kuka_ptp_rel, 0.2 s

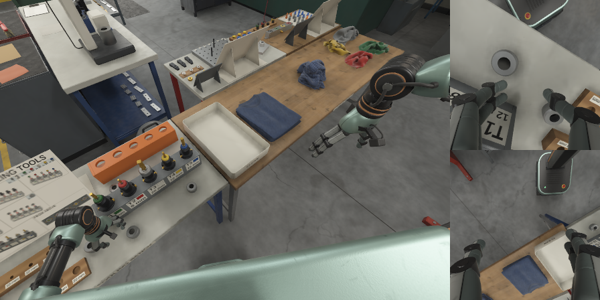R joints -18 117 122 -77 61 123, 394 -396 420, 0 0 -100, 0 100 0, 126, tips 0 -75 146, 12 74 147, -12 74 147. L joints -12 28 89 28 -77 -34, 344 408 60, 0 0 -100, -83 55 0, 57, tips 0 38 145, 12 -37 146, -12 -36 146. Torso joints 924. Base. Camera 124 -11 875, 56 -9 -82, -16 -99 0

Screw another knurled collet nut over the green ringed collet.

L: PTP_REL {A1 -0.42, A2 -1.04, A3 2.49, A4 -1.19, A5 -1.40, A6 19.20}
